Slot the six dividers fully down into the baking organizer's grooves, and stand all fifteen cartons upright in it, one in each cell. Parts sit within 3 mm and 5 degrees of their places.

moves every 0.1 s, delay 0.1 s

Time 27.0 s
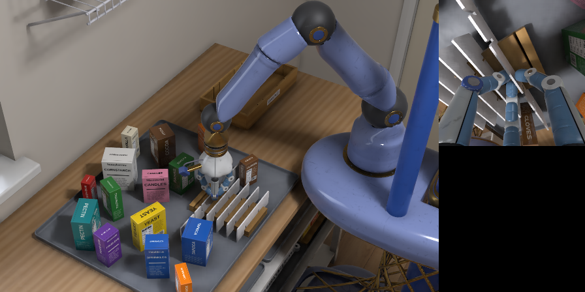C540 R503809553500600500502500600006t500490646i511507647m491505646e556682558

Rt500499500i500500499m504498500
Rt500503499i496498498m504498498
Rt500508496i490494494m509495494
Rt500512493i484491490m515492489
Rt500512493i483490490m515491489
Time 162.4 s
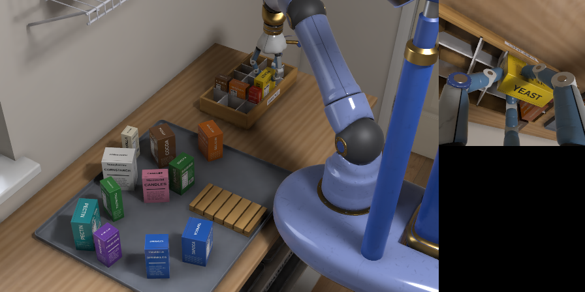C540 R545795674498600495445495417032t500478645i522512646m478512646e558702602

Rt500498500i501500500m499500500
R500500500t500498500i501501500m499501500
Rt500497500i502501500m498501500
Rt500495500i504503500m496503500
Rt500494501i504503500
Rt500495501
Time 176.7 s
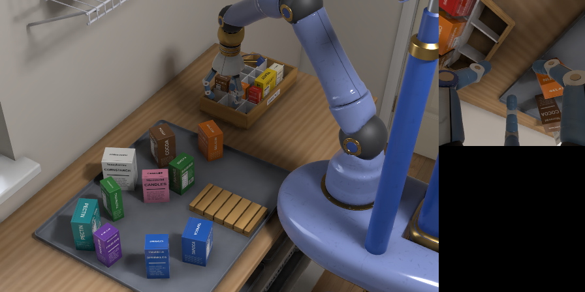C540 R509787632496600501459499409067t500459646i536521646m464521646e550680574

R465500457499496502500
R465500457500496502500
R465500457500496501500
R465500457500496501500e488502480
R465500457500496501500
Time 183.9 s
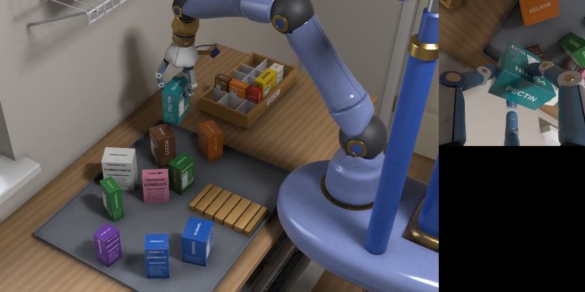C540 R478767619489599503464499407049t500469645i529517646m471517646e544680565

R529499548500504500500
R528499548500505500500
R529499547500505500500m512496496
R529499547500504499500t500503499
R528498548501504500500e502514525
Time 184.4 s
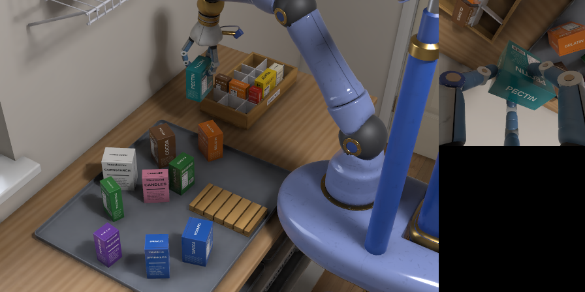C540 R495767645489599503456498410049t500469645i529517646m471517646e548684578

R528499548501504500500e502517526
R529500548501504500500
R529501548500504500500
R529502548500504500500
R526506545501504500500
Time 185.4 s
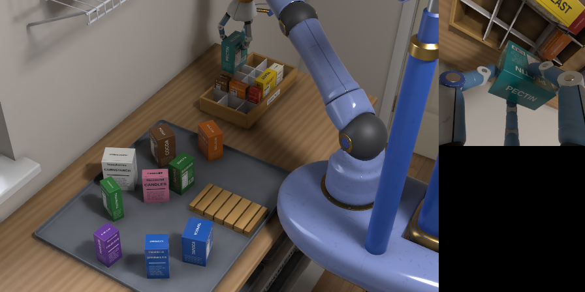C540 R520773688490599504446498416049t500469645i529517646m471516646e555710608

hold
hold
R500505500
R500512500499500501500
R500517500
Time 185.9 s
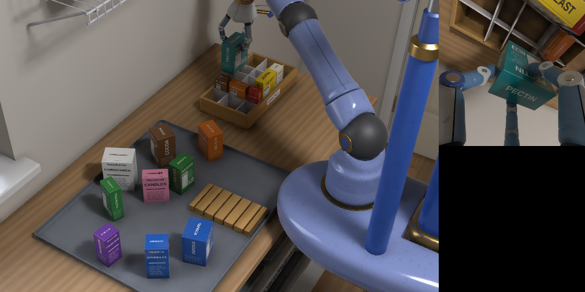C540 R520774688490599505445499416049t500469645i529517646m471516646e555710609

R501519500
R501517499
R500513500
Ri487498496
R500501500
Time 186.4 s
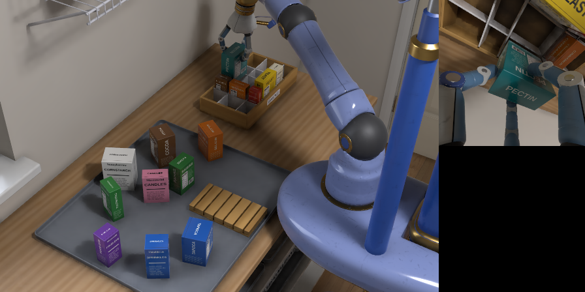C540 R520784688489599504445498416049t500469645i529517646m471516646e555712609

hold
hold
R500505499t500502500
R500512498
R500518498501500499500
R500522499i491498498m509498498
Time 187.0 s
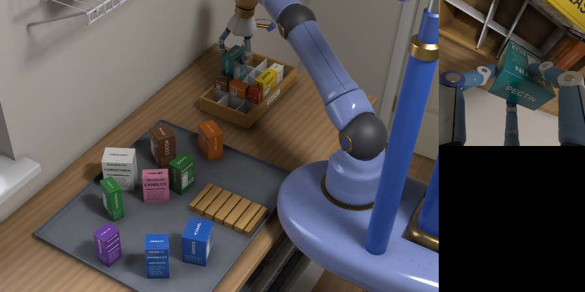C540 R520786688489599504445498416049t500469646i529517646m471516646e554712609

R500522500500500500500t500501499i497499499m503499499
R501519501t500499500i501500500m499500500
R501511500t500498500i501501500m499501500
Rt500498500i501501500m499501500
Rt500497500i502502500m499502500
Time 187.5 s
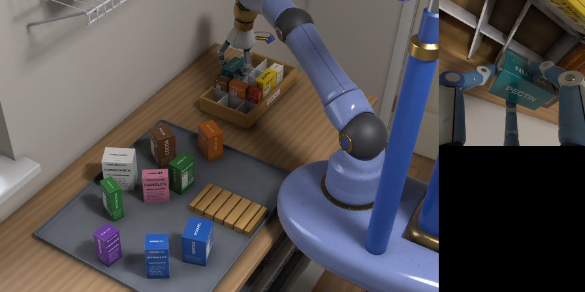C540 R520797688490599504445498416052t500468646i530517646m469517646e553715610

Rt500493500i505503500m496504500
Rt500492500i505503500m493505500
Ri504502500
Rt500497501m498501501
Rt500498501
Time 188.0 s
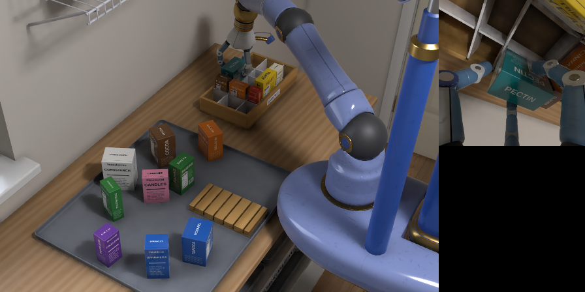C540 R520797688490599505445498416065t500460646i535520646m464521646e553715610

R500498500
R501489500m501500500
R500480499t500497500i503502501m498501500e498492495
R498476496t500492500i508505501m493504500
R494477491500499500500t500487500i512507500m489507500
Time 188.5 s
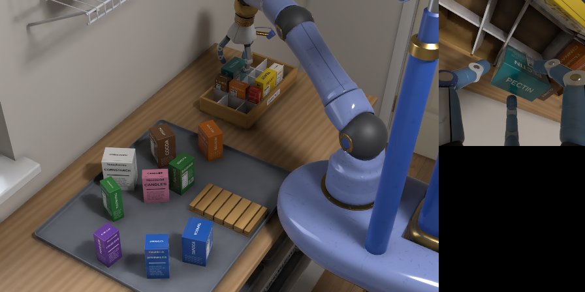C540 R520793688490599505445498416070t500457647i537521646m463521647e553713609

R485484480501497499500t500484500i514508500m486508500
R476491468502496498500
R470496460502495498500
R468498458502494498500
R467499457503494498500
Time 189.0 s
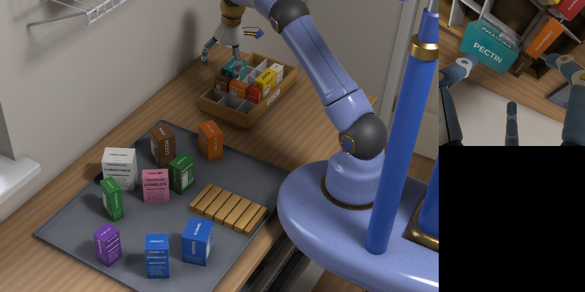C540 R509786672492599507451502413106t500439647i552530647m447530647e548701598

R467499456503494498500
R467500456502494498500e484488470
R467501457502494498500e484492471
R467500457502494498500e486494472
R467500457502494497500e486496474
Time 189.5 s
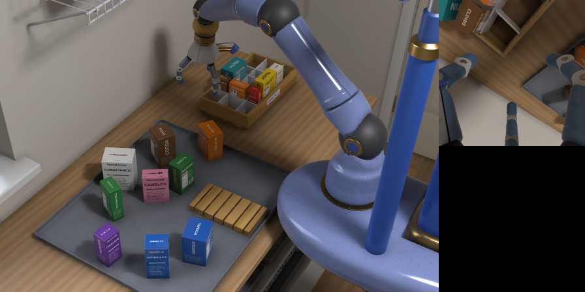C540 R492786651494599512461509408106t500438647i553530647m447530647e540692581

R467500457502495497500e486497475
R467501457502495498500e486499475
R467501457502494498500
R468500457502494497500
R467500457502494497500
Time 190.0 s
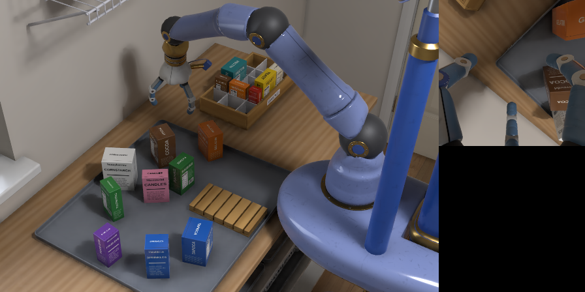C540 R474786627497599516472514405106t500438647i553530647m447530647e532691567

R467500457502494498500
R467501457502494498500
R467501457502494498500
R466501457502494498500e483516477
R467501457502494498500
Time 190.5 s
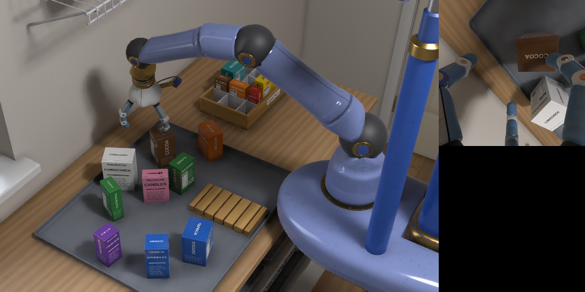C540 R454786601500598520484520403106t500438647i553530647m447530647e524696556

R469502459502494497500
R472503464502495498500
R479505473501496499500
R487506482501498499500
R493504492
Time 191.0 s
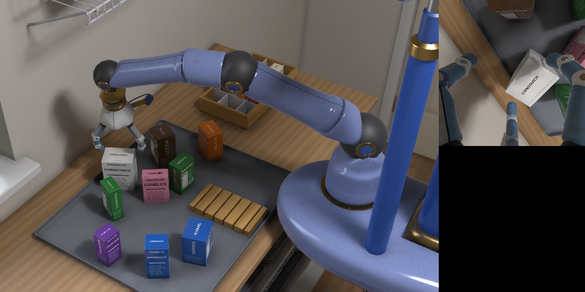C540 R440788583502597524494524403106t500438647i553530647m447530647e516707547

hold
R500500500
hold
R500500500
R500505500
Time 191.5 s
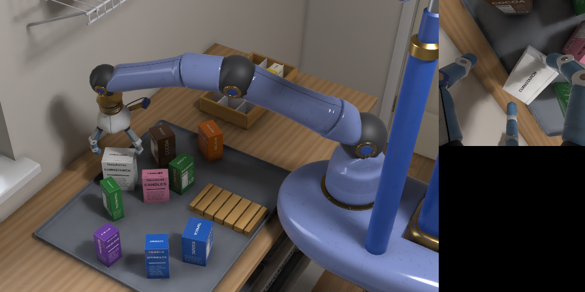C540 R439789581502597524494524403106t500438647i553530647m447530647e514709546

R500510500t500505500i498499500m501499500
R500511500t500510500i494496500m506497500
R500509500t500513500i490494500m509495500
R501506500i490494500m510495500
Ri501501500m508495500
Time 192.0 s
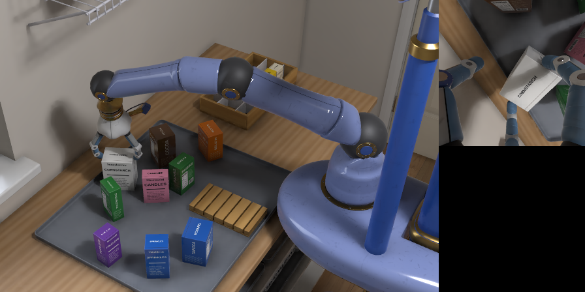C540 R439793581502597524494524403093t500448647i548527647m452528647e514711546

Rt500502500m499501500
R500500501t500493500i497500500m503500500
Rt500496500i490496500m507497500
R500499500t500501500i486492499m512494499
R500493500t500505500i486492499m513494499
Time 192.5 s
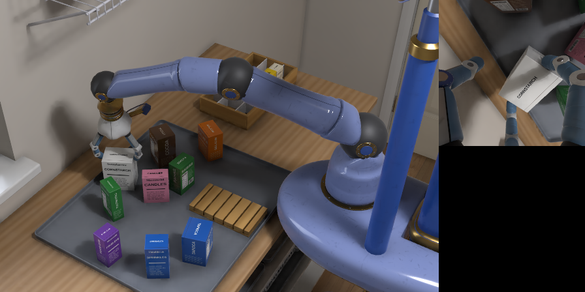C540 R439794581502597524494524403090t500448647i547526647m453525647e514711546

R500486500
R500481500
R500480500
R500487500
R501495500
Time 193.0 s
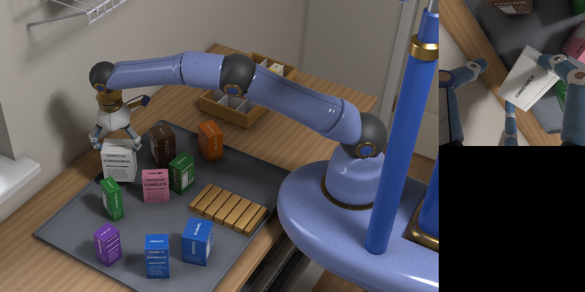C540 R438786581502597524494524403085t500453647i546522647m453523647e515708546

hold
hold
hold
hold
hold
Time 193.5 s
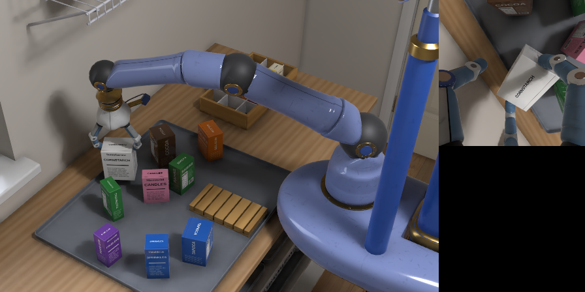C540 R439786581502597524494524403085t500453647i546522647m453523647e515708546

hold
R501488500
R502476501
R505463504499503501500
R510456509499506501500
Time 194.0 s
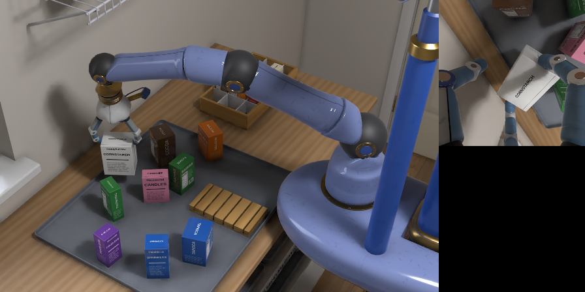C540 R439781582502597524494524403084t500453647i546522647m453523647e516706546

R519460519498512501500
R529471528497518502500e516478509
R535483535496522503500e519477509
R539491537496524503500
R539494538497525502500
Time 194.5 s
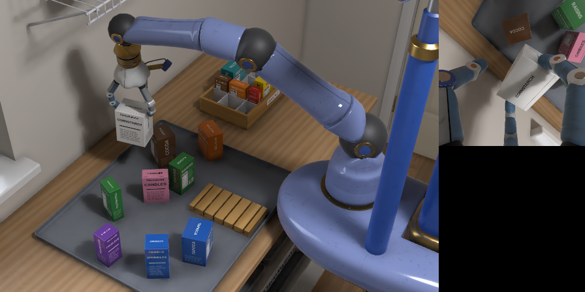C540 R453763595504598518463519409084t500453647i546522647m453523647e524695550

R539495539497525501500
R539495538497525501500
R540495538497525501500
R540495537497525500500
R539495538498524500500
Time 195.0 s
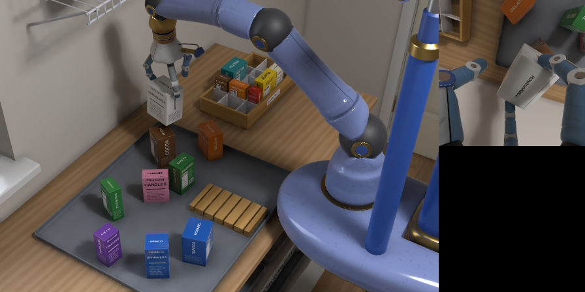C540 R472761614507599511428513432084t500453647i546522647m453523647e533687559

R538495538498524500500
R539495538499525500500e506501516
R540495537504525506500
R540496536510524511500
R541494536509524509500
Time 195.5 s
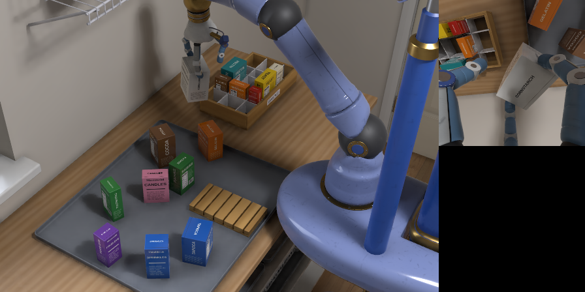C540 R496759637505600508403507477084t500453647i546522647m453523647e539685566

R539494537504524504500
R538496538500524501500
R539497538498525499500
R539498538498525499500e497517528
R537500537498524498500
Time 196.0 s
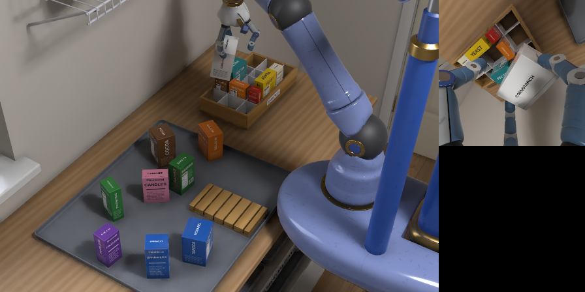C540 R518757658506599510403503524084t500453647i546521647m454523647e545684574

R530504532494520495500
R523507527488517492500
R519511523486514491500
R515515515491509495500
R509516508497505498500
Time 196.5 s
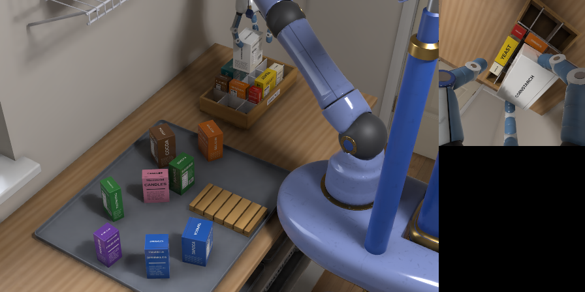C540 R533761672518598489418521553084t500453647i546521647m454523647e546704599

R503508502
hold
hold
hold
hold
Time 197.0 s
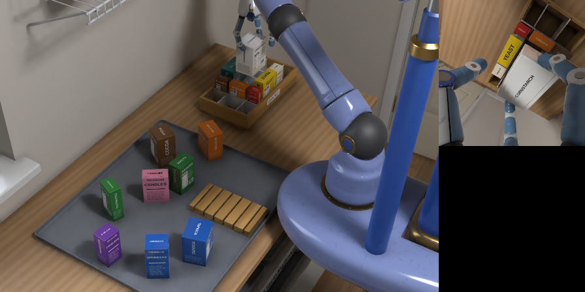C540 R534765673519597487419523555084t500453647i546521647m454523647e548709604

hold
hold
hold
R500501500
R501507500500501501500
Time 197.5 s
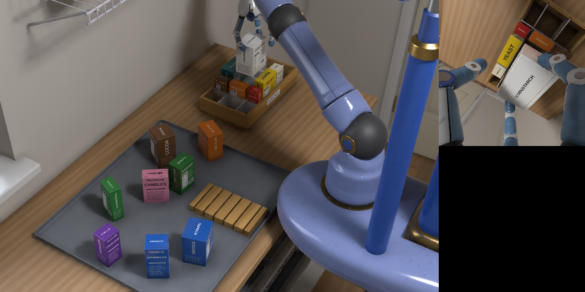C540 R534765673519597488419523555084t500453647i546521647m454523647e548709604

R501514500
R501522500500501500500
R500527500
R500524500
R500518499
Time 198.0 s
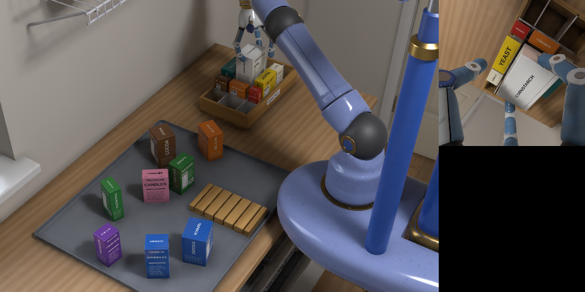C540 R535776673518597487420523556084t500453647i546521647m454523647e546711603

R500509499
hold
hold
hold
R500499500
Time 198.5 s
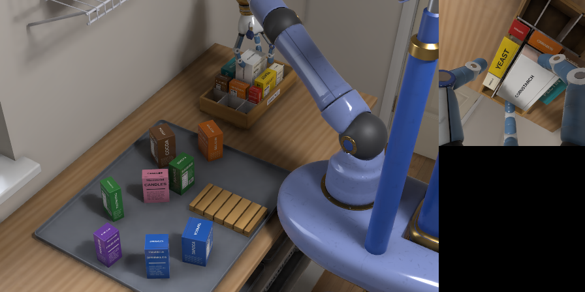C540 R535780673518597487420522556084t500453647i546521647m454523647e545711603

hold
hold
hold
hold
hold
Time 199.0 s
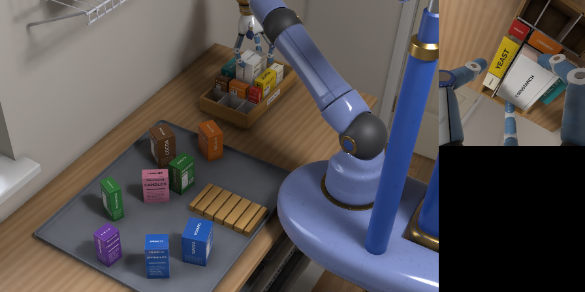C540 R535780673518597487420522556084t500453647i546521647m454523647e545711603

hold
hold
hold
hold
hold
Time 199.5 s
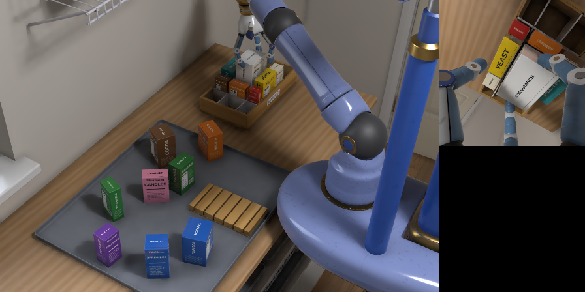C540 R535780673518597487420522556084t500453647i546521647m454523647e545711603

hold
hold
hold
hold
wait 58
R500500500500500501500
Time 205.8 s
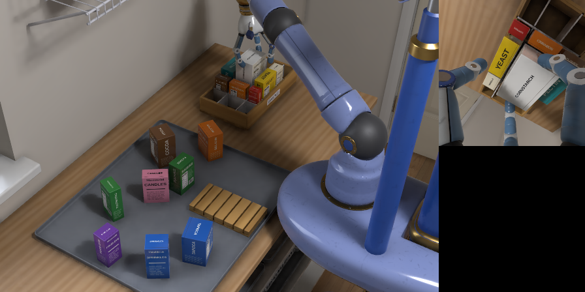C540 R535780673518597487420522556084t500453647i546521647m454523647e545711603

R501502499501500502500
R501506499
R500510500
R500517501
R500521500i488497499m512497499
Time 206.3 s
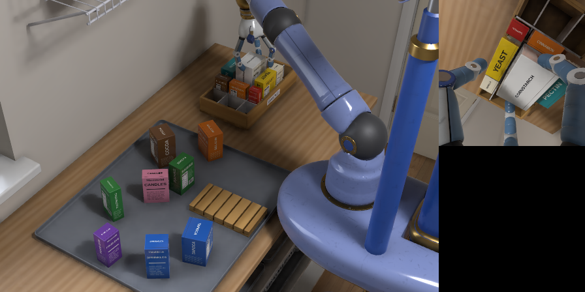C540 R535784673517598488420521556084t500453647i546521647m454523647e544711602

R501520499t500497500i492500500m508499500
R502515498t500491500i501504500m500504500e494505498
R502508499t500487500i506507500m494507500e495503498
Ri506508499m494507499e499500499
R500500500i505507499m494505499
